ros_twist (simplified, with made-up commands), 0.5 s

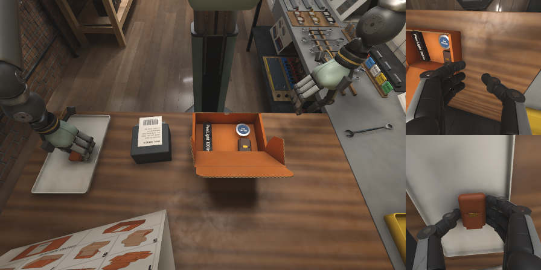R 513 -517 24, 1 0 -100, 13 99 0, 43, tips 0 -31 145, 23 30 147, 0 30 147, -23 30 147. L 475 215 175, 12 -25 -96, 9 97 -24, 29, tips 0 24 145, 23 -23 146, 0 -23 146, -23 -23 147. Base. Camera 823 -118 612, -52 4 -86, 6 100 2

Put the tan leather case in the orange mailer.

right_twist: {linear: {x: -0.001, y: 0.000, z: 0.060}, angular: {x: 0.00, y: 0.00, z: 0.00}}
right_gripper: {position: 0.028}
right_thumb: {thumb_x: 0.000, thumb_y: 0.000, thumb_z: 0.000}
right_index: {index_x: 0.000, index_y: 0.000, index_z: 0.000}
right_middle: {middle_x: 0.000, middle_y: 0.000, middle_z: 0.000}
right_ring: {ring_x: 0.000, ring_y: 0.000, ring_z: 0.000}
left_twist: {linear: {x: 0.000, y: 0.000, z: 0.000}, angular: {x: 0.00, y: 0.00, z: 0.00}}
left_gripper: {position: 0.029}
left_thumb: {thumb_x: 0.000, thumb_y: 0.000, thumb_z: 0.000}
left_index: {index_x: 0.000, index_y: 0.000, index_z: 0.000}
left_middle: {middle_x: 0.000, middle_y: 0.000, middle_z: 0.000}
left_ring: {ring_x: 0.000, ring_y: 0.000, ring_z: 0.000}
cmd_vel: {linear: {x: 0.000, y: 0.000}, angular: {z: 0.000}}
